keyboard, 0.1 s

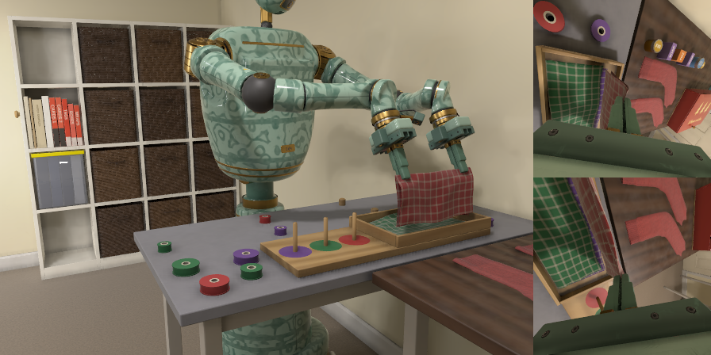R 314 201 1006, 19 88 -44, 37 -48 -80, 2. L 489 206 1097, 20 88 -42, 39 -47 -80, 2. Base. Camera 1155, 0 20 98, 100 2 0

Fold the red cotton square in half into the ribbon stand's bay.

R> d2 f1 s3 x2 L> d2 f1 s3 x2
